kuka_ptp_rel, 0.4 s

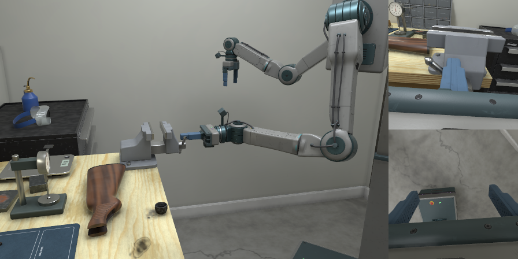R joints 48 0 68 0 -116 0, 726 -240 163, 0 0 -100, 0 -100 0, 110. L joints -10 19 100 -72 -48 91, 538 501 88, 71 70 0, 70 -71 0, 0. Torso joints 916. Camera -143 1491 490, 52 -80 -30, -84 -54 0

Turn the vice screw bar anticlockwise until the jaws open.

R: PTP_REL {A1 0.65, A2 -0.03, A3 -1.91, A4 -0.01, A5 0.96, A6 0.04}
L: PTP_REL {A1 5.06, A2 -6.28, A3 -15.29, A4 -15.59, A5 3.16, A6 13.50}
L: GRIP(0.3)
